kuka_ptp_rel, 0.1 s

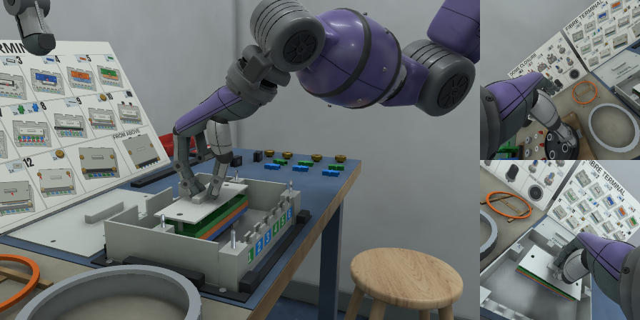R joints 38 5 -56 99 -8 -87 56, 423 61 69, 0 0 -100, 100 1 0, 8, tips 15 35 125, 24 58 125, 7 58 125, -10 43 56. L joints 64 91 -57 125 62 -55 43, 411 353 255, 0 0 -100, -100 0 0, 96, tips 15 12 123, 21 -106 124, 4 -106 125, -13 -107 122. Torso joints 509. Base. Camera 153 520 245, 41 -87 -25, -90 -43 -1

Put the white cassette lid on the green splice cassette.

R: PTP_REL {A1 -0.07, A2 -0.01, A3 -0.04, A4 -0.18, A5 -0.08, A6 0.20, A7 0.06}
R: GRIP(0.0)
